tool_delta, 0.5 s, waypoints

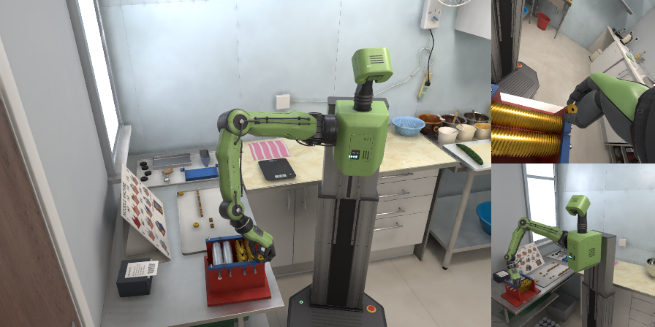R 22 973 1062, -6 100 -3, 99 6 -15, 16, tips 15 31 124, 24 62 125, 6 62 125, -10 43 56. Base. Camera 1973, -2 49 87, 100 3 0

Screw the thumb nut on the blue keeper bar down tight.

R499499500500502514486t501513496i499493498m500494498r500500500 B500500500
